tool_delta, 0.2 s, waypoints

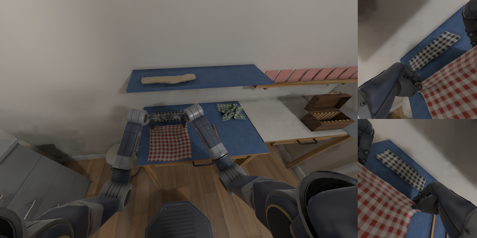R 33 582 460, 0 100 -4, -14 4 99, 0, tips 16 42 126, 25 50 126, 9 52 127, -10 43 56, -22 42 51. L -161 582 441, 2 100 -4, 7 -4 -100, 0, tips 15 -43 124, 24 -53 126, 4 -49 126, -10 -43 56, -22 -42 51. Base. Head -6 49. Camera 1443, 0 75 66, 100 0 0

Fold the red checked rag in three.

R500488499491499500500t501523492i497490496m496487493r500500500l500500500 L501512499509500500500t502483493i497511495m502509495r500500500l500500500 B500500500 E500500
